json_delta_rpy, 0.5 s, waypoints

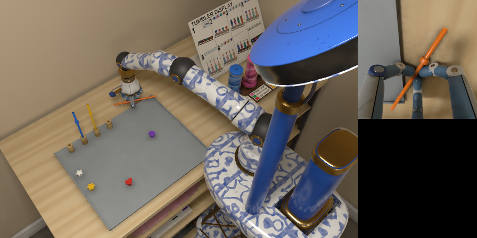R 680 131 852, 0 1 -100, 88 -47 0, 9, tips 0 -13 132, 10 6 132, -10 6 132. Base. Camera -294 634 2084, 48 -38 -79, -64 -77 -2

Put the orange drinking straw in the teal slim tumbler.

{"arm": {"position": {"x": -0.2, "y": -0.6, "z": 12.0}, "rotation": {"roll": -0.1, "pitch": -0.1, "yaw": 0.0}, "grip": 0.00, "thumb": {"thumb_x": 0.0, "thumb_y": 3.4, "thumb_z": -1.4}, "index": {"index_x": -2.4, "index_y": -2.6, "index_z": -1.7}, "middle": {"middle_x": 2.1, "middle_y": -2.5, "middle_z": -1.6}}}
